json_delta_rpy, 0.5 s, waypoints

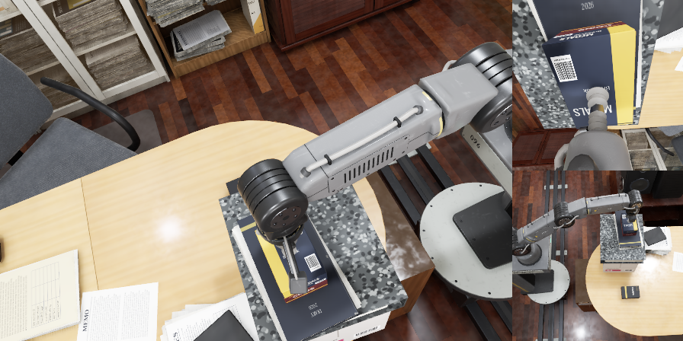R 685 101 1116, 0 0 -100, 99 12 0, 40. Camera 711 367 1811, -3 -53 -85, -93 34 -17

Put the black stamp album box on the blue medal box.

{"arm": {"position": {"x": 0.5, "y": -68.2, "z": 25.0}, "rotation": {"roll": 0.0, "pitch": -0.1, "yaw": 2.5}}}
